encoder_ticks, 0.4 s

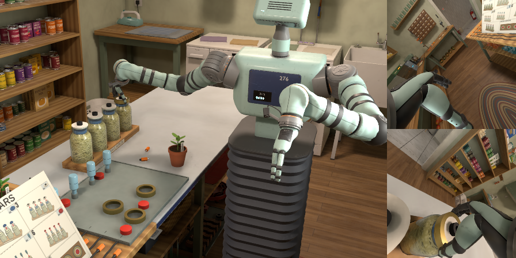R joints -40 39 75 83 55 -114 88, -148 -765 179, -14 11 -98, -61 -79 0, 64, tips 4 2 104, 20 77 105, 5 81 104. L joints 71 39 -42 98 85 -118 96, 555 110 322, 0 0 -100, -100 0 0, 81, tips 13 10 103, 18 -89 104, 3 -90 105. Torso joints 314. Base. Camera 1678 261 901, -87 -31 -39, -34 94 2
1590,2492,2906,2998,2674,752,3050,64,4,2,104,20,77,105,5,81,104,2851,2493,1574,3159,3014,709,3137,81,13,10,103,18,-89,104,3,-90,105,314,0,0,2048

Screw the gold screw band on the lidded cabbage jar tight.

1563,2474,2903,3023,2684,823,2958,49,17,41,98,17,52,103,3,65,104,2853,2492,1573,3158,3014,709,3137,81,13,10,103,18,-89,104,3,-90,105,314,0,0,2048
